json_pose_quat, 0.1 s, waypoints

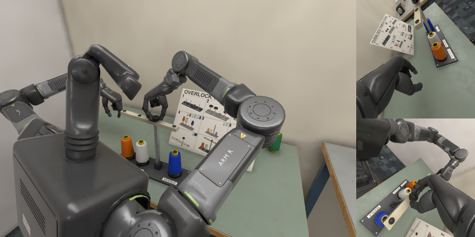R 400 99 1003, 0 -1 -100, -50 86 0, 20, tips 13 28 124, 24 63 126, 6 64 125, -9 40 59, -21 40 53. L 405 400 908, 0 0 -100, -50 87 0, 17, tips 15 -25 124, 15 -70 126, 6 -43 74, -9 -40 66, -21 -39 59. Base. Camera -30 -364 1333, 68 56 -47, 64 -77 1
{"right": {"position": [0.400, 0.099, 1.003], "rotation": [0.003, 0.260, -0.965, 0.003], "gripper": 0.020, "thumb": [0.013, 0.028, 0.124], "index": [0.024, 0.063, 0.126], "middle": [0.006, 0.064, 0.125], "ring": [-0.009, 0.040, 0.059], "little": [-0.021, 0.040, 0.053]}, "left": {"position": [0.405, 0.400, 0.908], "rotation": [0.000, -0.258, 0.966, -0.001], "gripper": 0.017, "thumb": [0.015, -0.025, 0.124], "index": [0.015, -0.070, 0.126], "middle": [0.006, -0.043, 0.074], "ring": [-0.009, -0.040, 0.066], "little": [-0.021, -0.039, 0.059]}, "base": [0.000, 0.000, 0.000]}

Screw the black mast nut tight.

{"right": {"position": [0.399, 0.100, 1.004], "rotation": [0.001, -0.067, -0.998, 0.000], "gripper": 0.004, "thumb": [0.018, 0.054, 0.115], "index": [0.022, 0.049, 0.121], "middle": [0.006, 0.053, 0.120], "ring": [-0.010, 0.041, 0.057], "little": [-0.021, 0.040, 0.052]}, "left": {"position": [0.404, 0.401, 0.908], "rotation": [-0.006, -0.257, 0.966, -0.002], "gripper": 0.016, "thumb": [0.015, -0.024, 0.124], "index": [0.015, -0.069, 0.125], "middle": [0.006, -0.044, 0.074], "ring": [-0.010, -0.040, 0.065], "little": [-0.022, -0.039, 0.058]}}
